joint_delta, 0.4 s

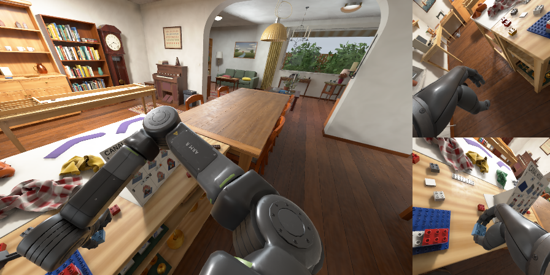R joints 104 19 -116 112 -119 88 -50, 450 -80 111, 0 0 -100, 85 -53 0, 25, tips 15 25 124, 23 65 126, 5 66 125, -10 43 56, -22 42 51. L joints 65 102 -77 124 71 -40 26, 361 431 131, 0 0 -100, -100 9 0, 42, tips 15 -18 124, 24 -75 125, 7 -75 126, -10 -41 66, -21 -39 60. Torso joints 281. Base. Head -58 30. Camera 64 -74 614, 43 -74 -52, -85 -53 4

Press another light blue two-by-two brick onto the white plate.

R505415530454489444384485t502535486i498479492m500483493r500500500l501499501 L500500500500500500501500t500500500i500499500m500500500r500500500l500500500 B500500500
